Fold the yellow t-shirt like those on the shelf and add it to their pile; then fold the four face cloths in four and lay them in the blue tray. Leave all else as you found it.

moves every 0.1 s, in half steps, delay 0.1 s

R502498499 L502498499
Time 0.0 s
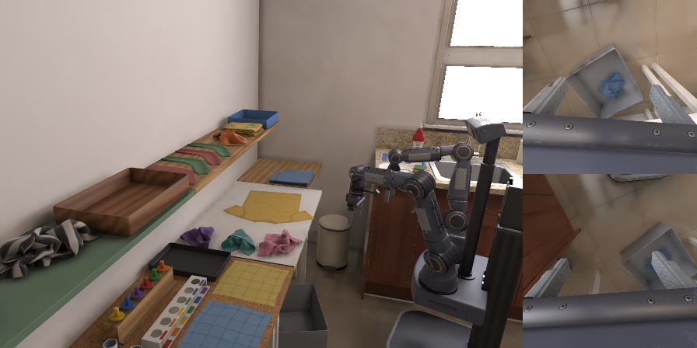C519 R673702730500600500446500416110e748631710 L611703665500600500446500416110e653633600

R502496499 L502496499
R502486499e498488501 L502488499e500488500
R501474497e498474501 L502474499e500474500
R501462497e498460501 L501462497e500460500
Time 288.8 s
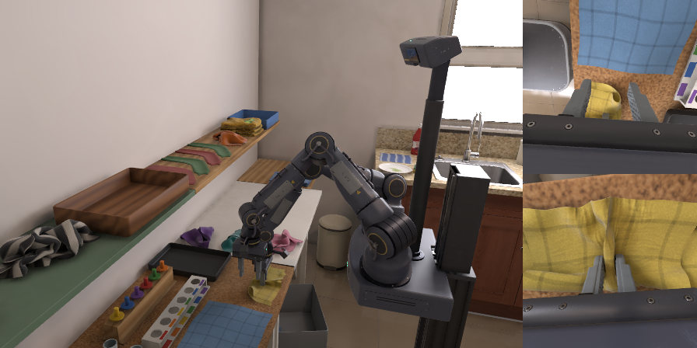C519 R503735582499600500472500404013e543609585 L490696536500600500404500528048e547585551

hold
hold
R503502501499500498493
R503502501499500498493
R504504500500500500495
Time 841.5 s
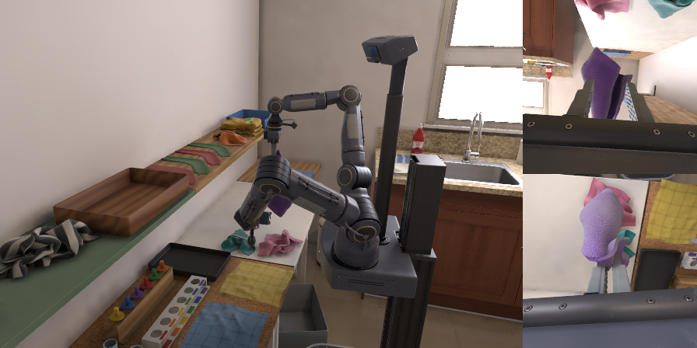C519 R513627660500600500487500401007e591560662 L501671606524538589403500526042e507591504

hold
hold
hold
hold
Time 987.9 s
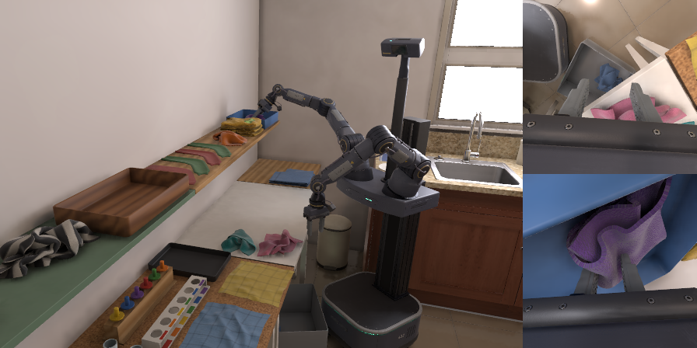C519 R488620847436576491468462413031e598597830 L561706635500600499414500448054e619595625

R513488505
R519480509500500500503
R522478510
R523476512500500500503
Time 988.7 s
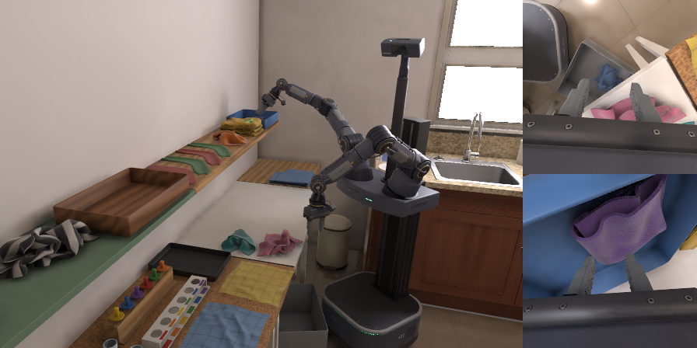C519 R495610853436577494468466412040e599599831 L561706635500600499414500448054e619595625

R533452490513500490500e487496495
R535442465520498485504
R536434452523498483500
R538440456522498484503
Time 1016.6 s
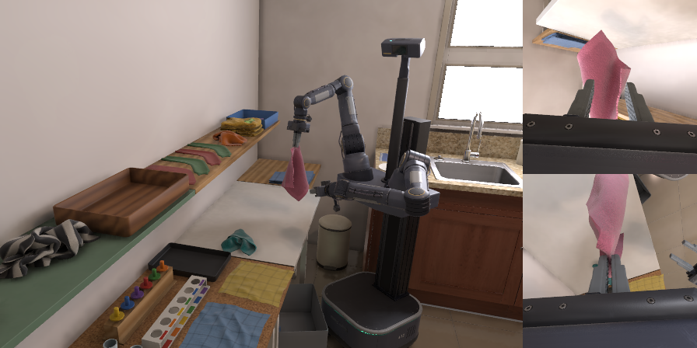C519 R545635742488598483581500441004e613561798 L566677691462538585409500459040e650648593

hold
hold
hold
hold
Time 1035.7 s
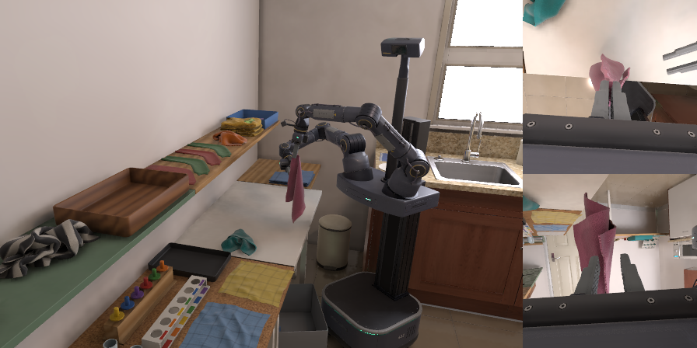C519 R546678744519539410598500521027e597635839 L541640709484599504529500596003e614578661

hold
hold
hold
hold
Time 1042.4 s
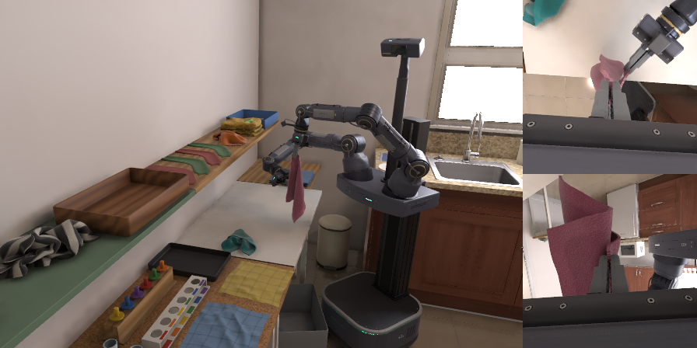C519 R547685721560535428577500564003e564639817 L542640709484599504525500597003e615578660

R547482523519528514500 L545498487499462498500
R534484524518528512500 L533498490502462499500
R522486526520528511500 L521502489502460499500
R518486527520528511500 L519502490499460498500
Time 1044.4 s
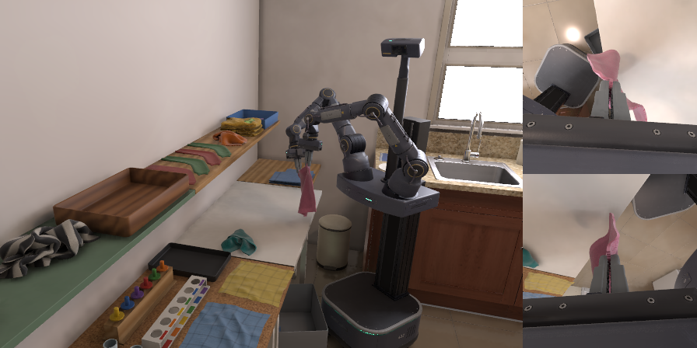C519 R551672750512593464595500532003e595579815 L558651706495599488409500541003e623570669

R484490524521500508500 L514524507502460499500
R484490524521500508500 L514526507500462500500
R482490523521500508500 L515526509500462500500
R483490522520500507500 L515526511502462499500
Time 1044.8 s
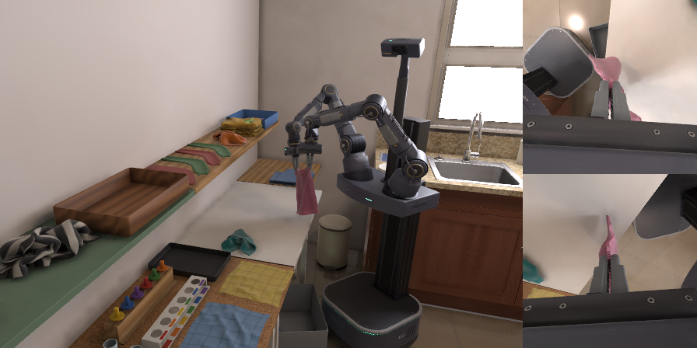C519 R548671754508597477594500533003e596573809 L561656708498599488402500519003e622570672

R485492522522500506500e496478471 L510528509503460501500
R490492522523500508500e501476471 L508528509503462501500
R492490523521500508500e504478474 L506530508500462500500
R495490524521502508500 L503530507500462500500
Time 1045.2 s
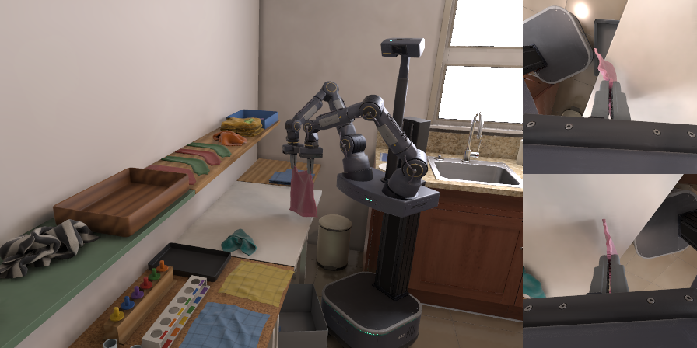C519 R545669759503600492594500533003e596569804 L562662710501599489400500491003e620572676

R496490526521502508500 L501532508500462500500
R496490521520500507500 L499530507503464501500
R499492513513500505500 L501518506503476501500
R502496504505500502500
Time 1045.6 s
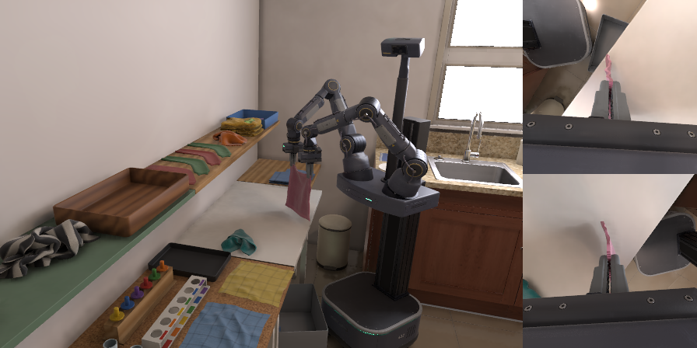C519 R543668763498600505595500532003e597566800 L561668712504599490405500468003e618574679

L504498500
hold
hold
hold
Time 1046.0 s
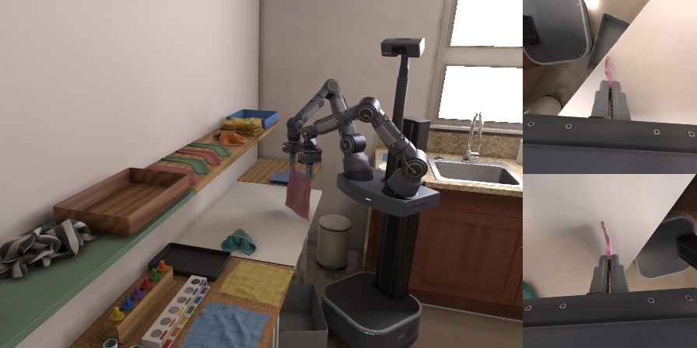C519 R543668764498600505595500533003e597566800 L562668712504599490405500468003e618574679

hold
hold
hold
hold
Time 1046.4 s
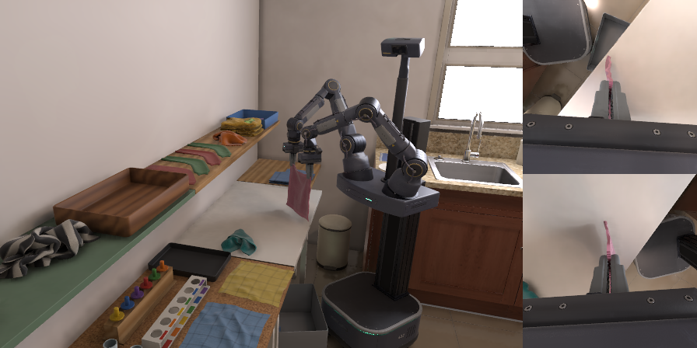C519 R544668764498600505595500533003e597566800 L562668712504599490405500468003e618574678

hold
hold
hold
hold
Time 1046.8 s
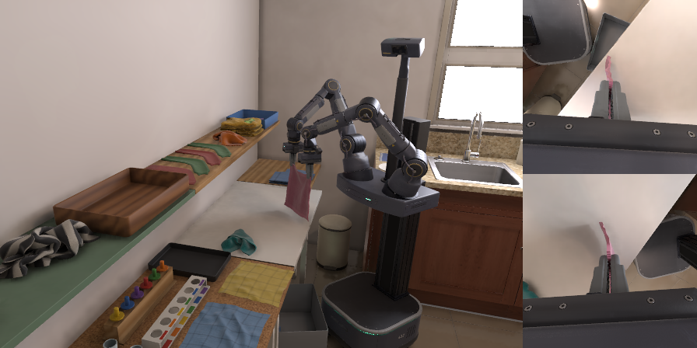C519 R544668763498600505595500533003e597566800 L562668712504599490405500468003e618574678

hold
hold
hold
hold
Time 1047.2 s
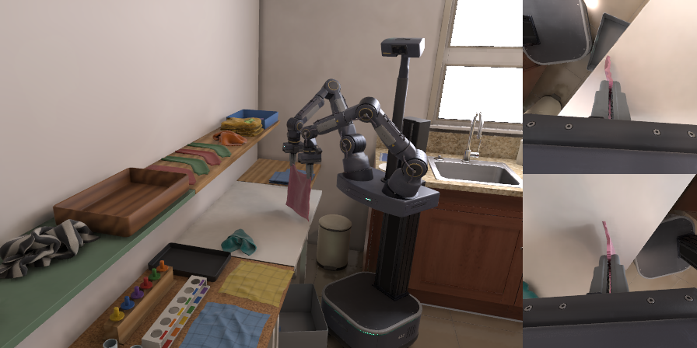C519 R544668763498600505595500533003e597566800 L562668712504599490405500468003e618574678

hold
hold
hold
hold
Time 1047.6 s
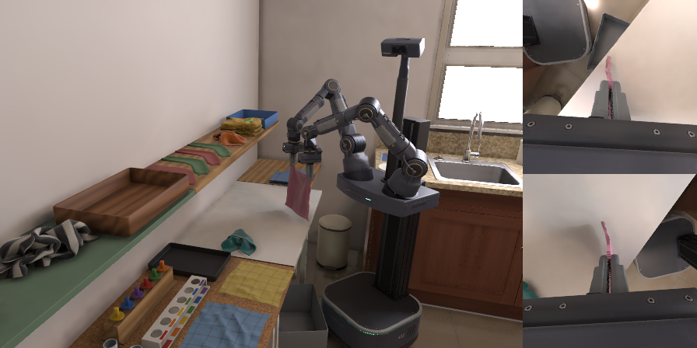C519 R544668764498600505595500533003e597566800 L562668712504599490405500468003e618574678

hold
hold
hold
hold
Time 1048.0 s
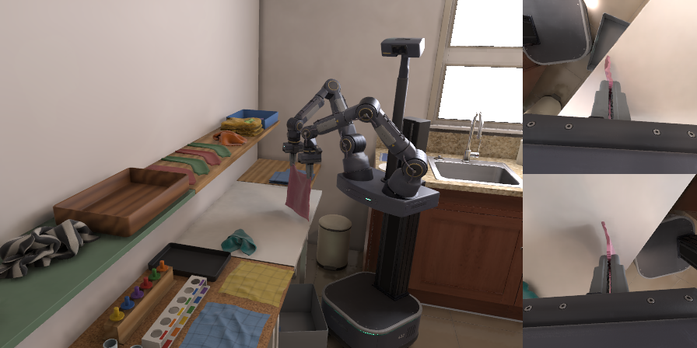C519 R544668764498600505595500533003e597566800 L562668712504599490405500468003e618574678

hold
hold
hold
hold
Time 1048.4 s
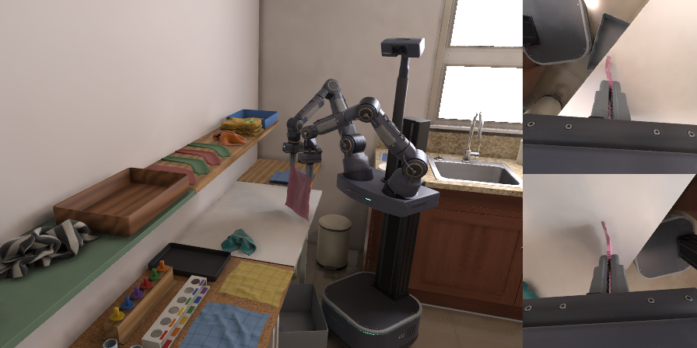C519 R544668763498600505595500533003e597566800 L562668712504599490405500468003e618574678

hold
R499514498 L499514498
R497530497 L497530497
R495538498 L494538496
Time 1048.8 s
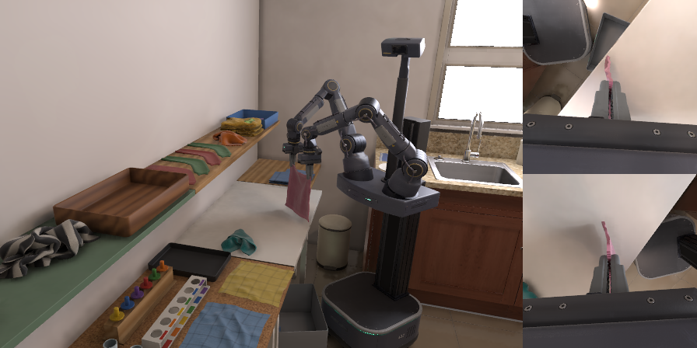C519 R543672763498600505595500533003e594569802 L561672711504599490405500468003e616575679

R492536497 L491538495
R481530491499500503500 L481530491499498503500
R468526486500500504500 L468528486498498505500
R459522485500500504500 L458522483498500505500
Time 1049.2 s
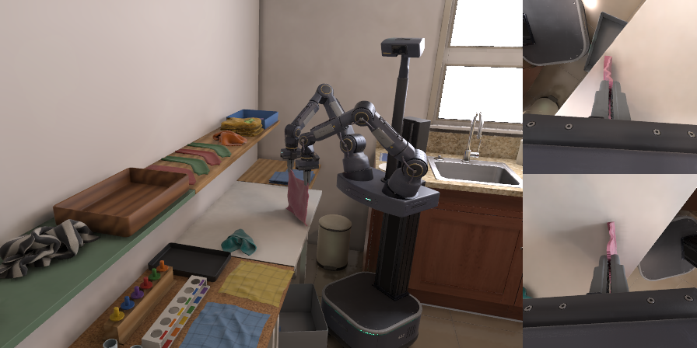C519 R538679761497600504594501533003e586575805 L555679709502599489405498467003e612580680

R459522485498500505500e456546514 L458524483498500505500
R461526484499502507500e457548516 L461526484499500507500
R461530484497502508500e460552517 L461530486498500510500
R461534484498500510500e461554515 L461534484497500508500
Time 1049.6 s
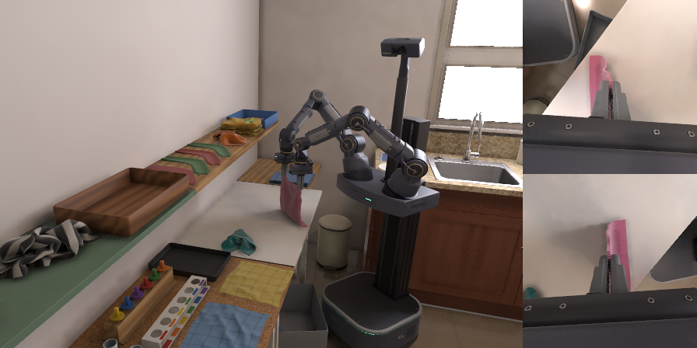C519 R529685758493600503595506532003e577585808 L547685706497599488406494468003e608585681

R461534484498500510500e463552511 L461534484497500508500
R461532484498500510500e465552509 L461532484498500510500
R461532484497500508500e467556510 L461532484498500510500
R459534485497500508500e467562510 L459536485498500510500
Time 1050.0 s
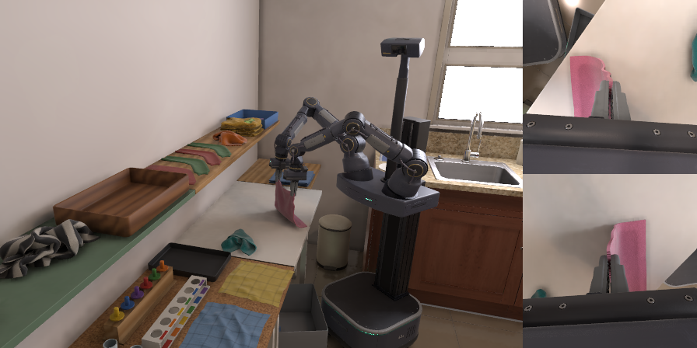C519 R520692755487599501594512532003e570596810 L538692703492599486406488468003e604592682

R459538485496500510500e470566511 L459538485498500510500
R458540483497500512500e470564506 L458540483496500510500
R458540483497500512500e474554500 L458540483496498510500
R458538483498500510500e473564498 L459540485498498510500
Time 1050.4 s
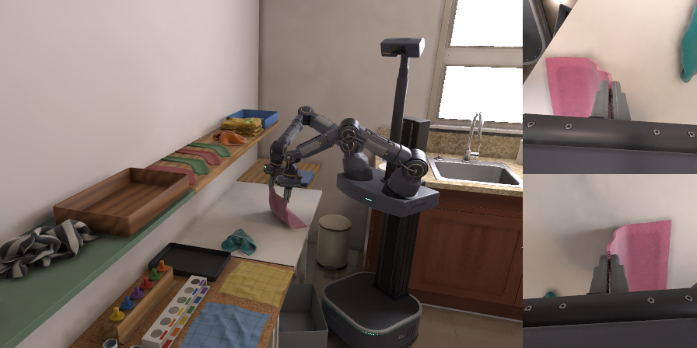C519 R512700753481598499593518532003e564609811 L530700701487598484407482468003e599601683

R461536486498500510500e478562500 L461536484498500510500
R476524491 L476524491
L492508497
R502496499
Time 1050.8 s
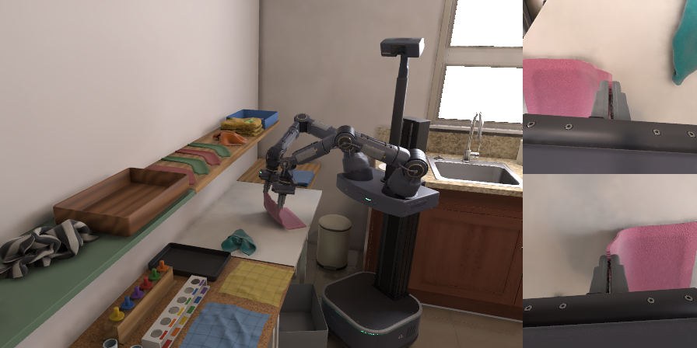C519 R506705751477597498592522532003e561617811 L524705699483597483408478468003e597608684

hold
L504498498501500502500
hold
hold
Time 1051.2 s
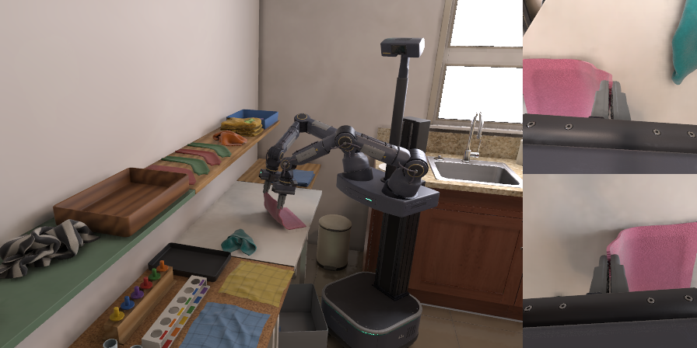C519 R506705751477597498592522532003e561617811 L524705699482597483408478468003e597607684

hold
hold
hold
hold
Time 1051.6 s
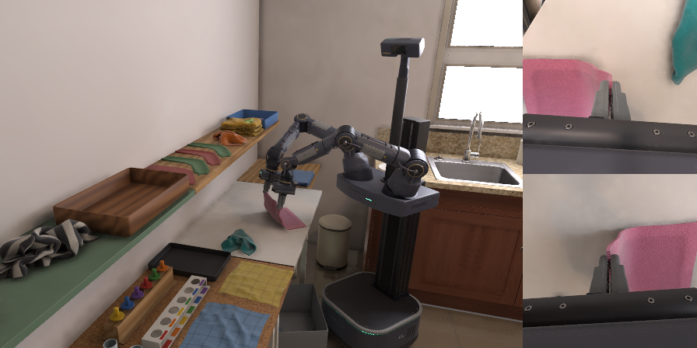C519 R506705751477597498592522532003e561617811 L524705699483597483408478468003e597607684

hold
hold
hold
hold
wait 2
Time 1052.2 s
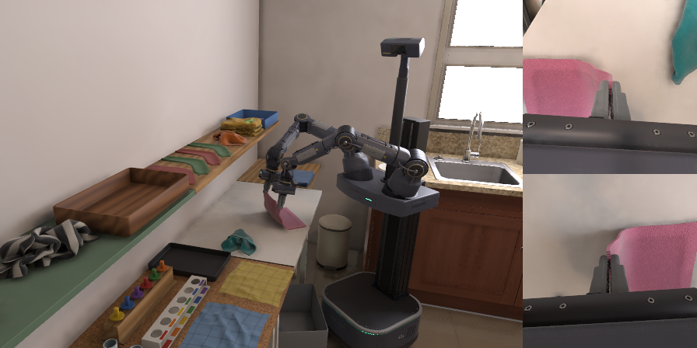C519 R506705751477597498592522532003e561617811 L524705699483597483408478468003e597607684

R514502507499500503500 L518502506499500503500
R526506515498500505500 L531506513498500505500
R532508519498500505500 L540506518498500505500
R532508519498500505500 L539506516498500505500
R534512518498500505500 L540512513498500505500
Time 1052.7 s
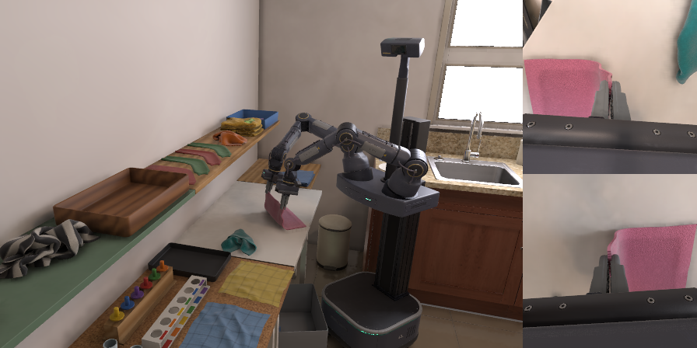C519 R511706754475597497592525532003e565616815 L530706701480596482408475468003e600602687

R539516520498500505500 L542516512498500505500
R541518519498500505500 L543518514498500505500
R541518519 L543518514
R543518519500500504500 L543518514498500505500
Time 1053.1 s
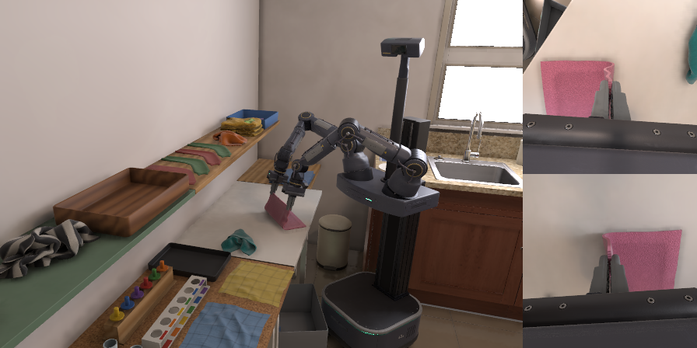C519 R518710758471596495591529531003e570616820 L538710704477595481409472469003e603598692

R540518518498500505500 L540518513498500505500
R538524517498500505500 L540524511498500505500
R534528514499502507500 L535528511498500505500
R531530511499500507500 L532532508498500505500
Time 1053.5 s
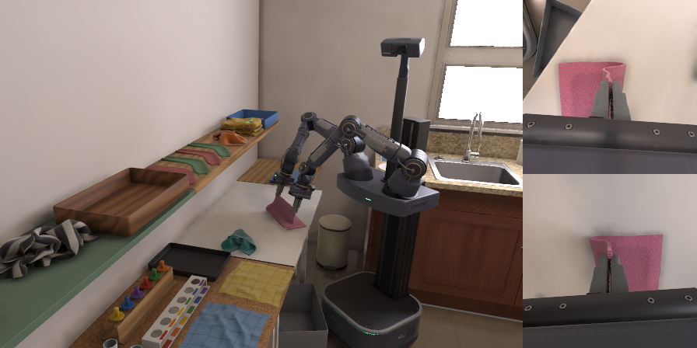C519 R526715761469595494590532531003e574619825 L546715707473594480410468469003e605597700

R531530511499500507500 L532532508496500506500
R531532511499500507500 L532532508497500508500
R529530512499500507500 L532530508497500508500
R525532509498500505500 L527532506498500505500
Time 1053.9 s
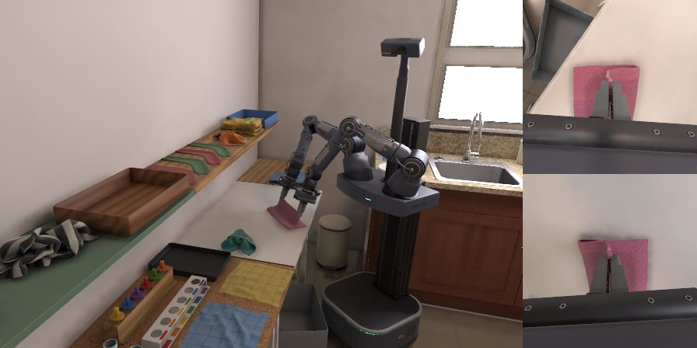C519 R532721763464593493588536531003e578626829 L552722709469593478412464470003e609600710

R520530507498500505500 L521532504498500505500
R518532506498502505500 L519532503498500505500
R518530506499500507500 L519532505498500505500
R512518503500500504500 L512518502
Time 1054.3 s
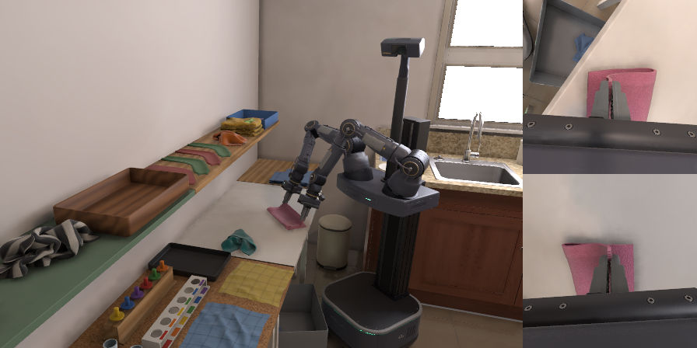C519 R535728764461592491587540530003e583635832 L556728710466591477413460471003e611606719

L506506499
hold
hold
R501500502500500500510 L502498499500500500510
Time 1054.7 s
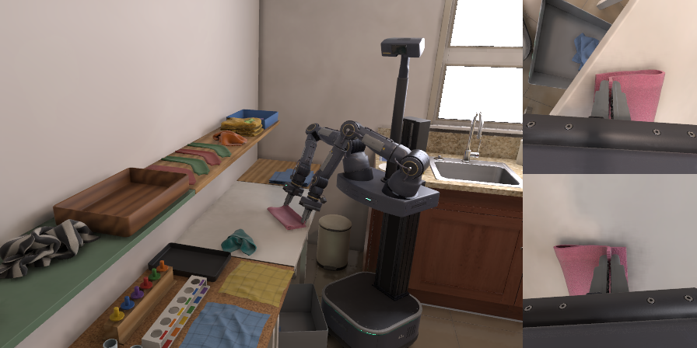C519 R536730765460591491586541530003e583636832 L557730711465591477413460471003e612607720

R503500501500500500506 L502500499500500500506
R503500501501500502511 L502500499500500500510
R503500501 L504502498
R504500500500500500514 L504500498501500502513
